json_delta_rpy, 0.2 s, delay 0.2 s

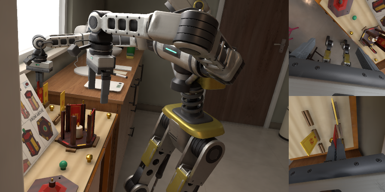R 503 -501 892, 0 0 -100, 85 -52 0, 2. L 416 89 1073, 0 0 -100, 0 -100 0, 110. Base. Camera 681 840 1373, -47 -81 -35, -88 45 12

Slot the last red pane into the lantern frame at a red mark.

{"right": {"position": {"x": -7.3, "y": 38.6, "z": 21.7}, "grip": 0.00}}
